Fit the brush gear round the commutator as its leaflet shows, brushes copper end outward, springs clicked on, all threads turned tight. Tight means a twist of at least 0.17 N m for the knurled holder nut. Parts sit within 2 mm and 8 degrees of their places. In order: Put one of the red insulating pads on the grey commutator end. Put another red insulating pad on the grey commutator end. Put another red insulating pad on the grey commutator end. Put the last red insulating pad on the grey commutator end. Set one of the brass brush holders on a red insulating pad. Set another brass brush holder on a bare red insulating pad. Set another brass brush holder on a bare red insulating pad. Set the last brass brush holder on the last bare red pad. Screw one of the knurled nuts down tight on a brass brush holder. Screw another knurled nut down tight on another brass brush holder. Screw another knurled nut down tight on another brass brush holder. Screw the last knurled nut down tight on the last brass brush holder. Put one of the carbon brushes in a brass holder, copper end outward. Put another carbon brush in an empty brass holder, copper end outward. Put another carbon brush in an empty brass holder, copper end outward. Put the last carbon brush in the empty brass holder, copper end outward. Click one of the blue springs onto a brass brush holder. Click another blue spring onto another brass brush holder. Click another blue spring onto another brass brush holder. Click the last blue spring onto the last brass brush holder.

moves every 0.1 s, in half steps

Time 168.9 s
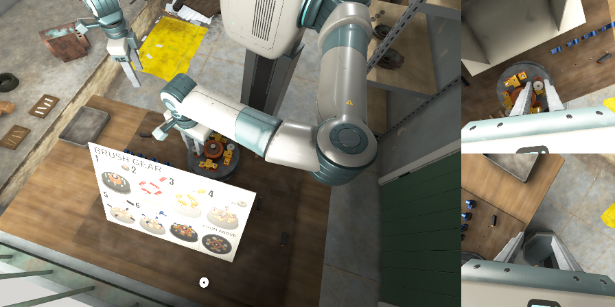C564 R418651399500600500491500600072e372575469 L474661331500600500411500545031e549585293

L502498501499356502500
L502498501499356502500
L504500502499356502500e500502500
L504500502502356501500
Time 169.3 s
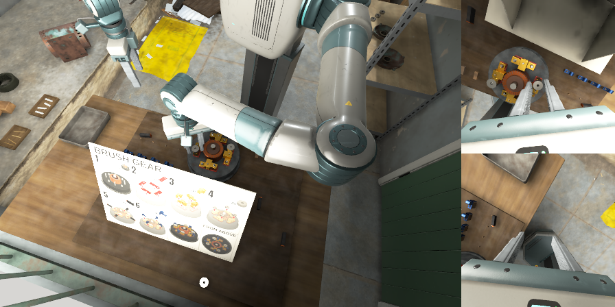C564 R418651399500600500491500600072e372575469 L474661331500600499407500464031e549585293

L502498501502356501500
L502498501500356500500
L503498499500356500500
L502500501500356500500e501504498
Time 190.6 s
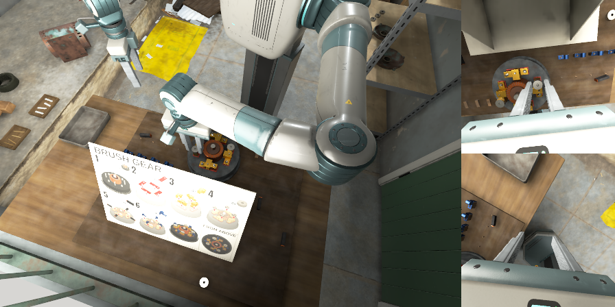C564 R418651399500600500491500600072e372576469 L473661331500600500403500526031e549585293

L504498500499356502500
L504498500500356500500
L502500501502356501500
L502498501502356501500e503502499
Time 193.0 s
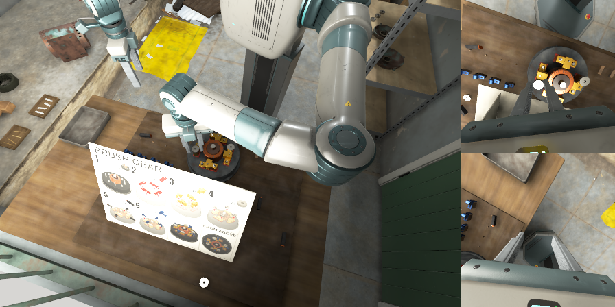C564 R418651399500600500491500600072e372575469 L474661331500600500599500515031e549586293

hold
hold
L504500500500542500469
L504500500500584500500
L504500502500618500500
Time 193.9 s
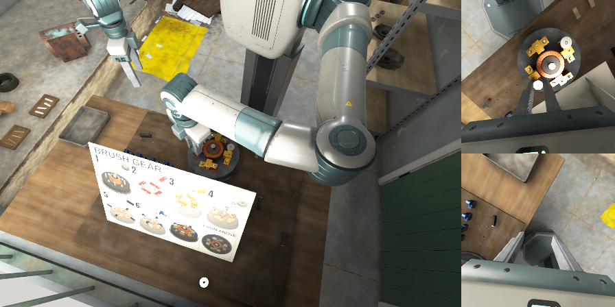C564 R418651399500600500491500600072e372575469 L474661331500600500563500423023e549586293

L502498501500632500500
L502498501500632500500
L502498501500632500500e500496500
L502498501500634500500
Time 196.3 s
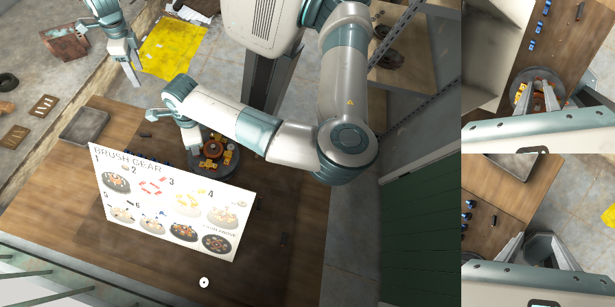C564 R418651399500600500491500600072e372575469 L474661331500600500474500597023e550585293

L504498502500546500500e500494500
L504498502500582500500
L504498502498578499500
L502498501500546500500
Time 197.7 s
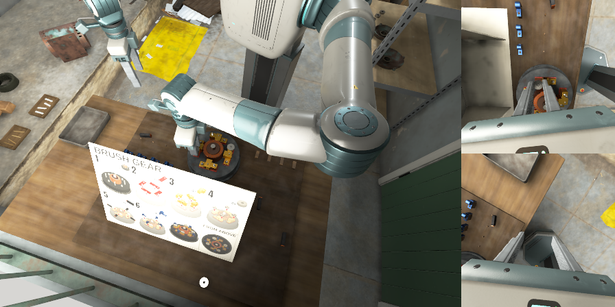C564 R419651399500600500491500600072e372575469 L474661331500600500513500599023e548573294

Le474404525
Le473408529
Le470408534
Le466412539
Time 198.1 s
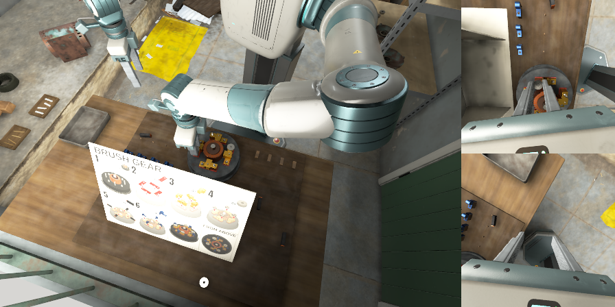C564 R418651399500600500491500600072e372575469 L474661331500600500513500599023e544557299

Le463414544
Le462422546
hold
hold
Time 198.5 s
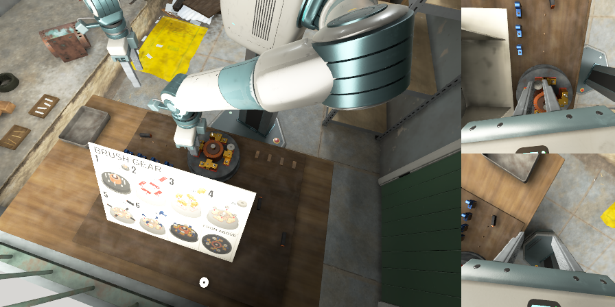C564 R418651399500600500491500600072e372575469 L474661331500600500513500599023e539544306

hold
hold
L502498501499502502510
hold
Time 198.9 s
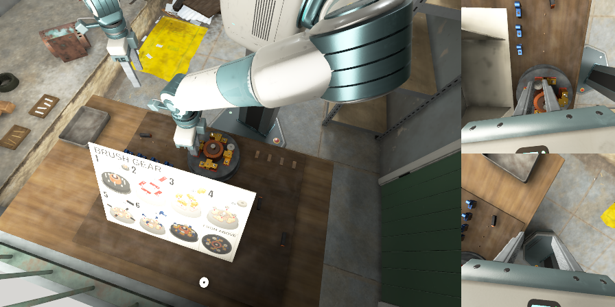C564 R418651399500600500491500600072e372575469 L474661331500600500513500599023e538543306

hold
L504498500500500500500
L504498500
L504486500
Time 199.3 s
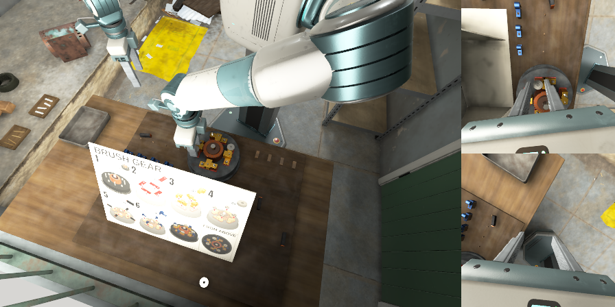C564 R418651399500600500491500600072e372575469 L474661331500600500513500599033e539543306

L502468501500498500500e515504492
L505436494500482500500e540506482
L510404480500456500500e560492482
L516378463500430500500e569464496
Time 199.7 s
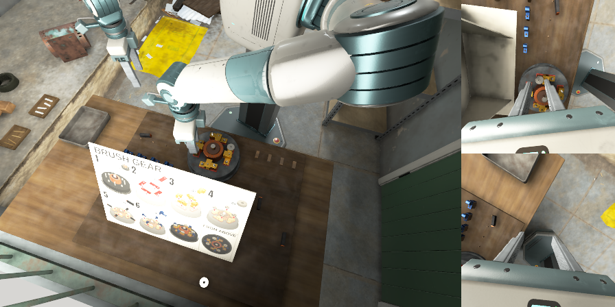C564 R418651399500600500491500600072e372575469 L474650329500600500499500600033e544543304

L516360452502414501500e568438511
L516356445502406501500e562426523
L515356436502402501500e558428528
L514362425500398500500e550434531
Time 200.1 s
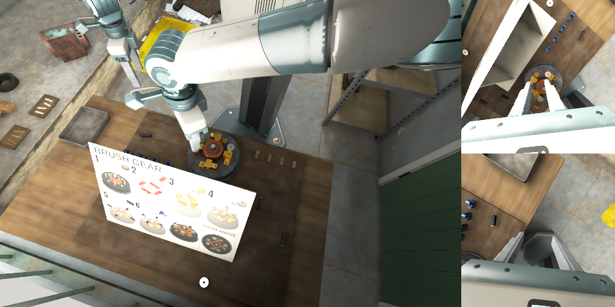C564 R418651399500600500491500600072e372575469 L476629321499600500454499589033e556531307

L513370413500394500500e539442530
L512384397500390500500
L509404382499386502500e519486507
L507436366498382504500e510520485
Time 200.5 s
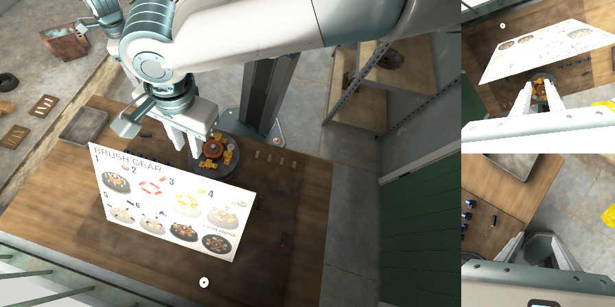C564 R418651399500600500491500600072e372575469 L478609304499600500410499544033e562523311

L506474356498378504500e498542472
L506516351497378505500e490562462
L506552356497382505500e483576456
L507580368497386507500e483584454
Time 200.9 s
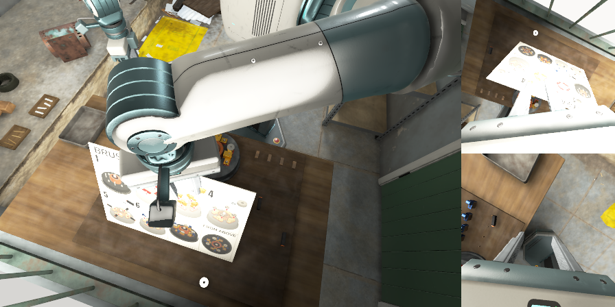C564 R418651399500600500491500600072e372575469 L478610277497600498406496467033e562531306

L508598379497388507500e480582459
L507612390498390508500e480590459
L508622397498390508500e477592464
L509628404499392511500e482600464
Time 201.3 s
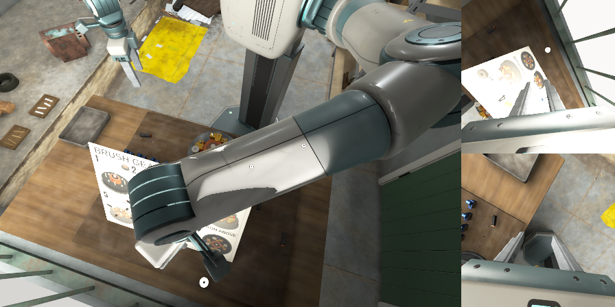C564 R418651399500600500491500600072e372575469 L479626261495600496438494422033e559545299

L510634411499392511500e479598470
L512636417501390512500e476596475
L512638421501390512500e472598480
L511634427503392512500e473606482
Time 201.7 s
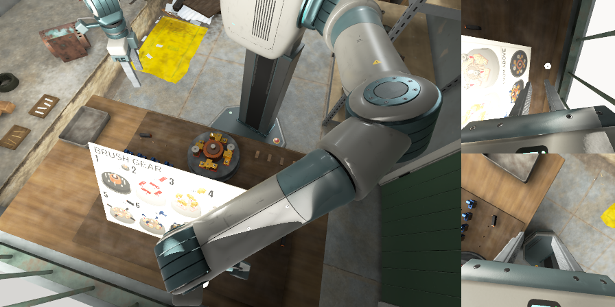C564 R419651399500600500491500600072e372575469 L481651244493600493506494400033e556561295

L511628436503398512500e474608485
L511614445503410512500e473592491
L510598456502422510500e472578498
L507574468501440507500
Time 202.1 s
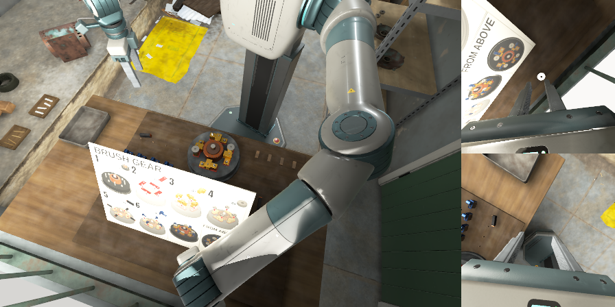C564 R419651398500600500491500600072e372575469 L483669235491599492555498417033e553576293

L505554480502458505500
L503532488500474504500
hold
hold
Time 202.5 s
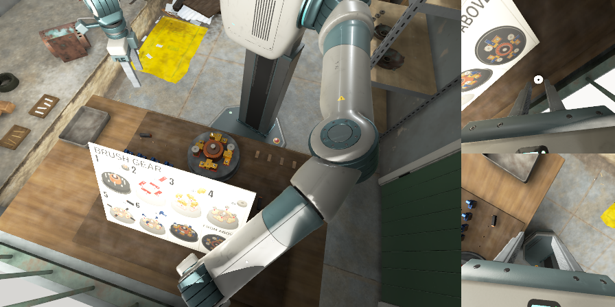C564 R418651399500600500491500600072e372575469 L483675232490599491567500426033e551581293

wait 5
L501498503
hold
hold
hold
L507512503
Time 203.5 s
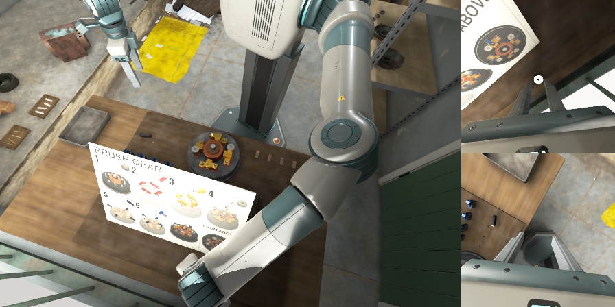C564 R418651399500600500491500600072e372575469 L483675232490599491567500426033e551581293

L511524505500498500500
L511532505
L507526503
L503516504
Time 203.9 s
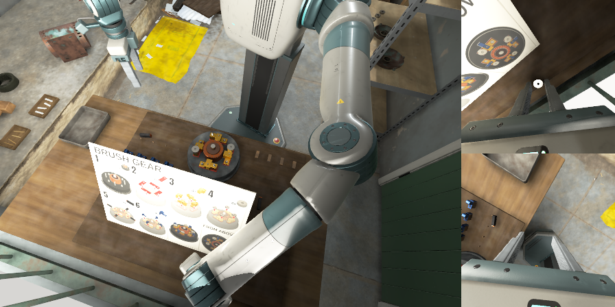C564 R419651399500600500491500600072e372575469 L484679233490599491568500426033e551584293

hold
hold
hold
L504498502500500500467
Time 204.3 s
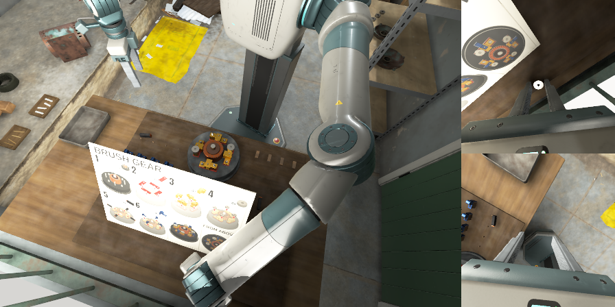C564 R418651399500600500491500600072e372575469 L484681233490599491568500427033e551584293

hold
hold
hold
L502494501
L504478502
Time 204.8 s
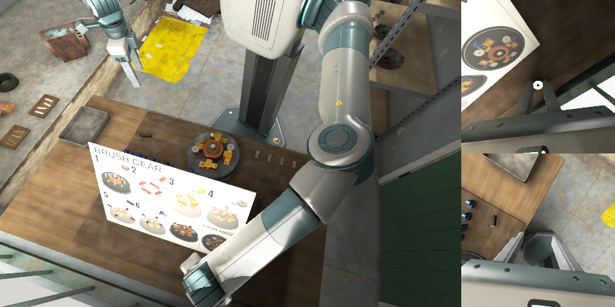C564 R418651399500600500491500600072e372575469 L484681233490599491568500427023e551584293

L507456503
L538434509501504503500
L572418517501508507500
L606410525502510510500
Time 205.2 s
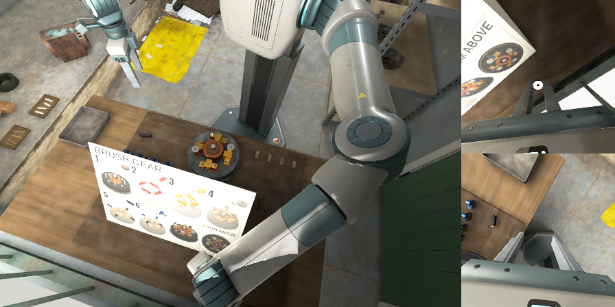C564 R418651399500600500491500600072e372575469 L491670234488599491566501425023e559577292

L623408535504510511500e665442498
L627410546504510511500e672456508
L626414557502508510500
L620418574503508508500
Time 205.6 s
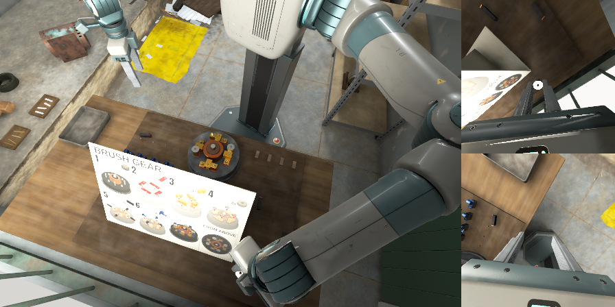C564 R419650398500600500491500600072e372575469 L509657240482598492562505422023e589567292

L612424590501506507500
L595434611502504505500
L577446629
L550460644502498501500e597508538
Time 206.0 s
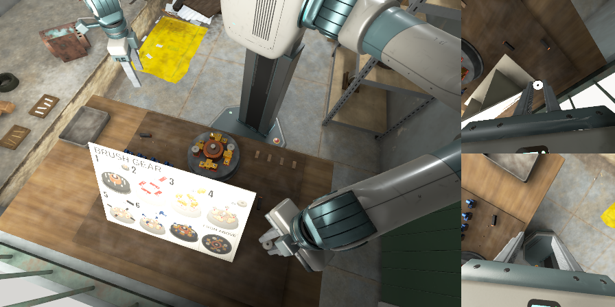C564 R419651399500600500491500600072e372575469 L526646257478597492560507420023e615564300

L520476655501498498500
L486492656500496496500
L459504653501498494500
L434514646502498492500e430470475
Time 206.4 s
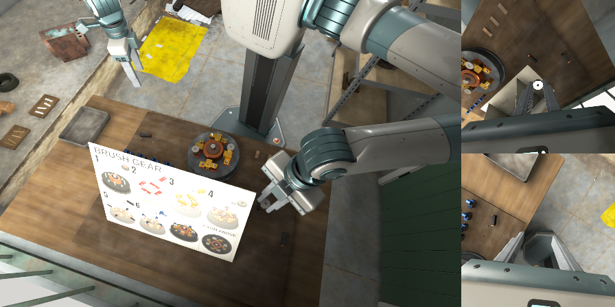C564 R419650398500600500491500600072e372575469 L524644285480598491562505422023e622564303

L417522638502500492500e392464465
L401526625502502492500e361462461
L391528614502502492500e338466463
L387528601502504492500e328476470
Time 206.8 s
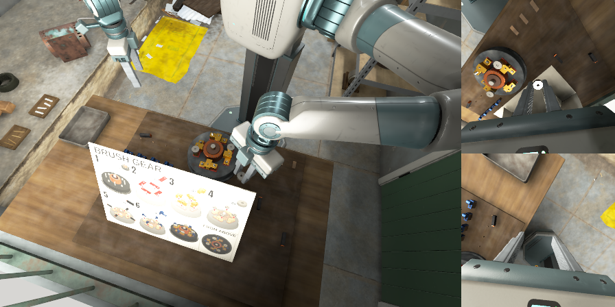C564 R419651398500600500491500600072e372575469 L508648305486599491562502421023e601558297

L392528585502504492500e334482479
L404526569501506494500
L422526551
L450528534501504498500
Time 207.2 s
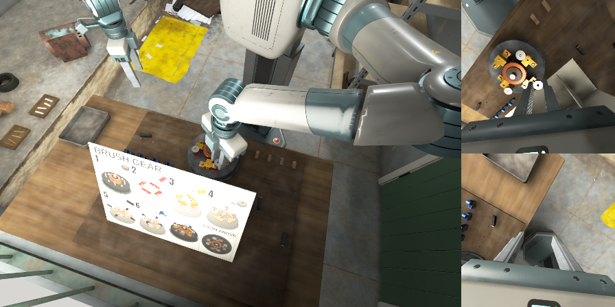C564 R418651399500600500491500600072e372575469 L492653316490599492560500420023e576555294

L473528518
L492520507
hold
hold
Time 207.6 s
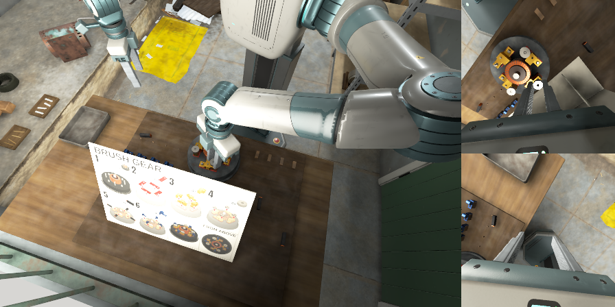C564 R419651399500600500491500600072e372575469 L490657317490599492559500419023e570558294

hold
L502500501500484500500
L502502501500470500500
L502506501500470500500
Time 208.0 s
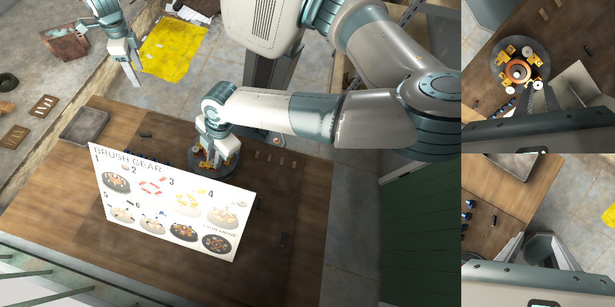C564 R418651399500600500491500600072e372575469 L490657317490599492567500426023e570558294

L502508501
L502510501
L502508501
L502506501
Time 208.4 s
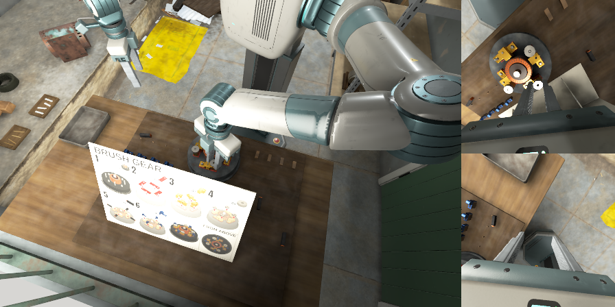C564 R418651399500600500491500600072e372575469 L490659317491599491570500429023e569559294

hold
hold
hold
L502502501
L502508501499506502500
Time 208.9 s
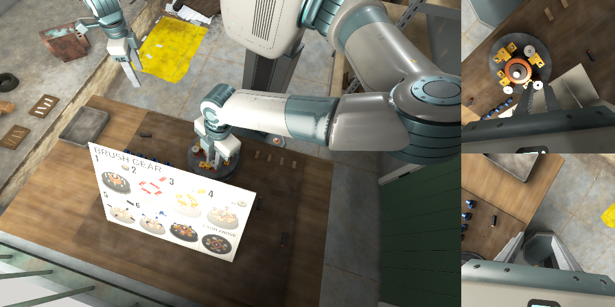C564 R418651399500600500491500600072e372575469 L489659317491599491570500429023e568559294

L502508501500540500500e505506498
L504504502500580500500e519504498
L502500501500610500500
L502500501500622500500
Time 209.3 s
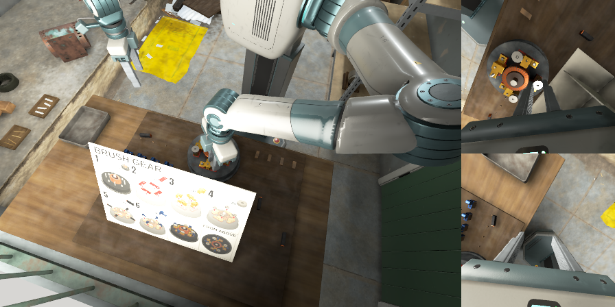C564 R418651399500600500491500600072e372576469 L490660317488599496533500406023e571560293

L502500501500624500500e521516494
L502500501500624500500
L502500501499622502500
L502500501499622502500e506542492
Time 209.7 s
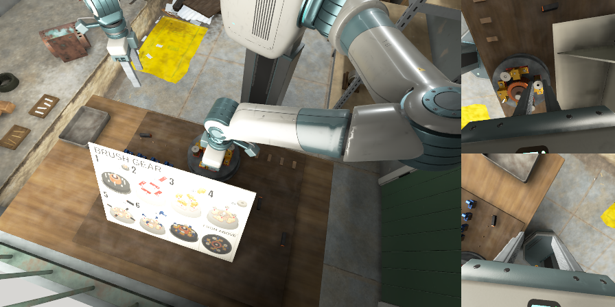C564 R418651399500600500491500600072e372575469 L490660317488599504471500404023e574563293

L502500501499624502500
L503500499500626500500
L503498499499628502500
L503498499499632502500
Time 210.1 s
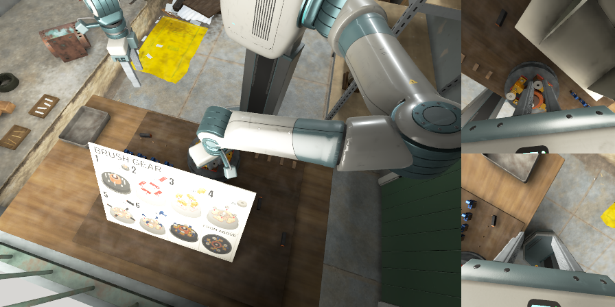C564 R418651399500600500491500600072e372575469 L490660317494599512410500456023e574569291

L503498499499634502500
L503498499497636501500e460512500
L501498498497636501500
L501498498499636502500
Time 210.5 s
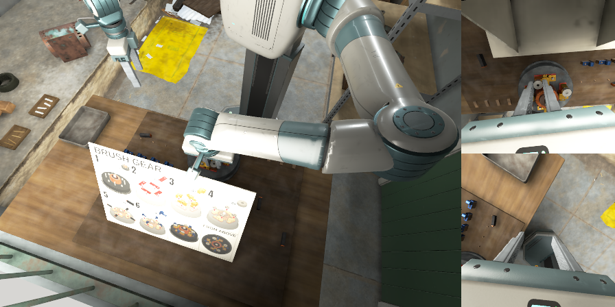C564 R418651399500600500491500600072e372575469 L490660317504599512405500532023e568571291

L501498498499634502500e461506503
L501498498499634502500
L501498498499636502500
L500498500499636502500e469498505
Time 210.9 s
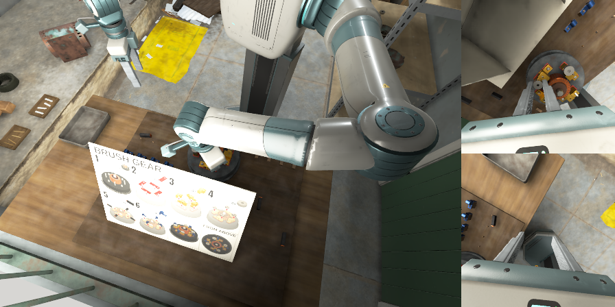C564 R418651399500600500491500600072e372575469 L490660317511599507446500584023e562572292

L500498500500624500500
L500498500500584500500
hold
hold
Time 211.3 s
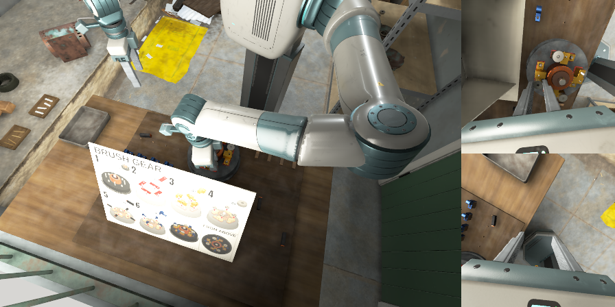C564 R418651399500600500491500600072e372575469 L490660317513599500500500600023e559572292

hold
hold
L500498500498456504510
L500498500498410504508
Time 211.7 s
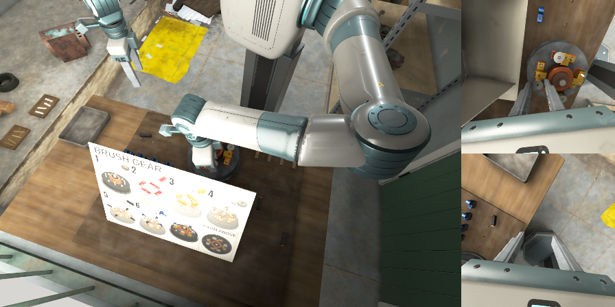C564 R418651399500600500491500600072e372575469 L490660317513599501489500599033e559572292

L502500501499374506500e529500496
L504500502500364504500
L504498502497362505500
L504498502496362503500
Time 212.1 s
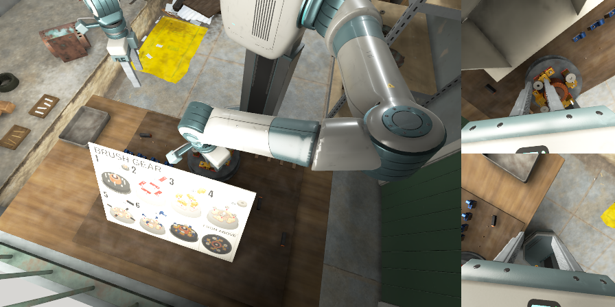C564 R418651399500600500491500600072e372575469 L490660317507599507429500571031e564572292

L502498501496362503500e528494498
L502500501496362503500
L502500501497362501500
L504500502496362500500e513488502
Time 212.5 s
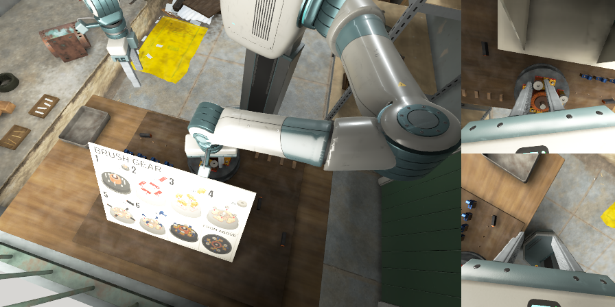C564 R418651399500600500491500600072e372575469 L490661317500600508400500498031e569570291

L501498503496362498500
L501498503496364498500
L502498501496364498500e496486503
L502500501496364498500
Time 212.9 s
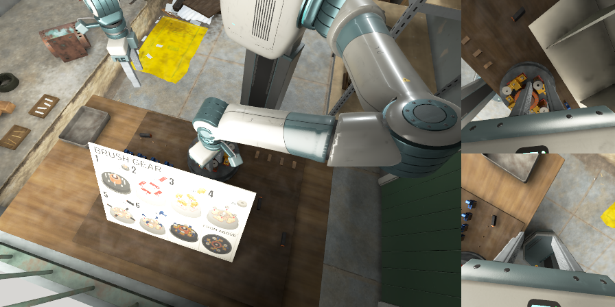C564 R418651399500600500491500600072e372576469 L490661317497600504431500427031e570568292

L502500501497362496500e488484503
L502500501499362497500
L502500501500362496500
L502498501502362496500e483492503
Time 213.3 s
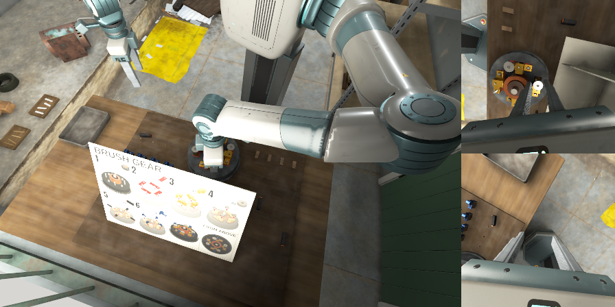C564 R418651399500600500491500600072e372575469 L490661317498600500514500401031e568566292

L502498501502360496500
L504498502502366496500e485488504
L504498502501402498500
L502498501501446498500
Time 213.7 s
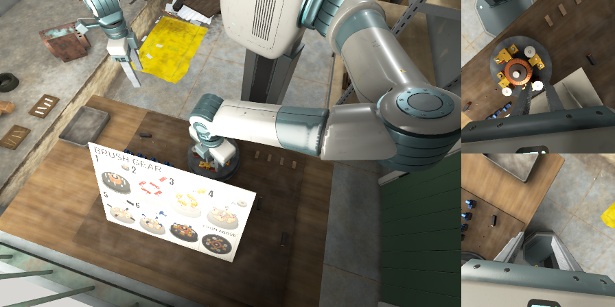C564 R418651399500600500491500600072e372575469 L490661317500600500571500430031e566564293

L502498501500480500500
hold
hold
hold
L502498501500546500469
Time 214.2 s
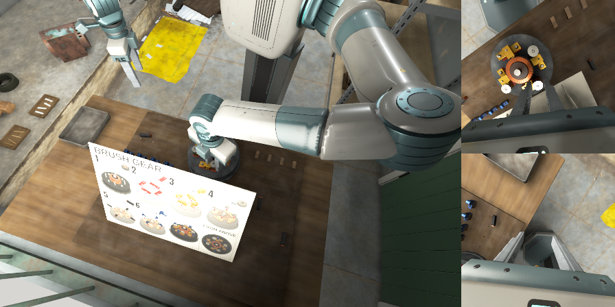C564 R418651399500600500491500600072e372575469 L490661317500600500577500436031e566564293

L502498501500592500500
L502500501500628500500e499512497
L502500501500638500500
L502500501500642500500
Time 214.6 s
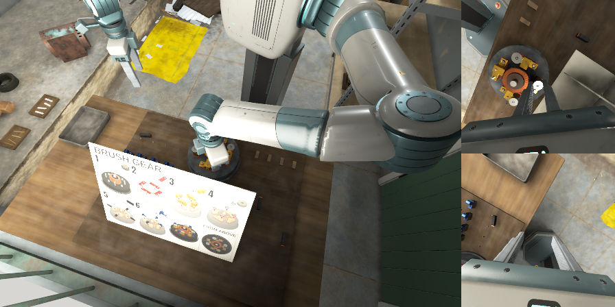C564 R418651399500600500491500600072e372575469 L490661317500600500527500404024e566565292

L502498501500642500500e501508498
L502498501500642500500
L502498501500642500500
L502498501500644500500e501508498
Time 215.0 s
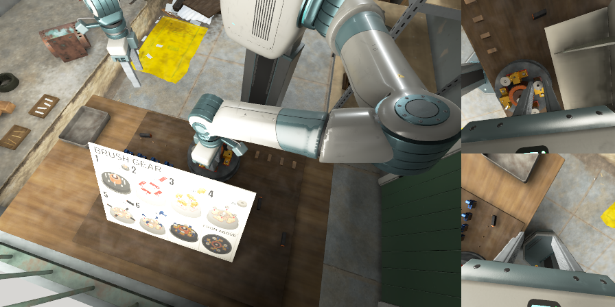C564 R418651399500600500491500600072e372575469 L490661317500600500448500415024e567567292

L502498501500644500500
L502498501500642500500
L502498501500642500500e501508498
L502498501500642500500
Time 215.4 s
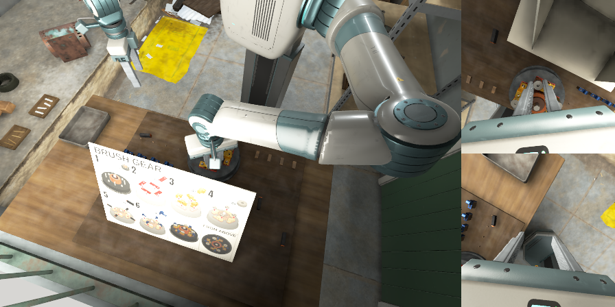C564 R418651399500600500491500600072e372575469 L490661317500600500404500471024e567568292

L502498501500644500500e498504499
L502498501500642500500
L502498501500642500500
L502498501500642500500e501506498
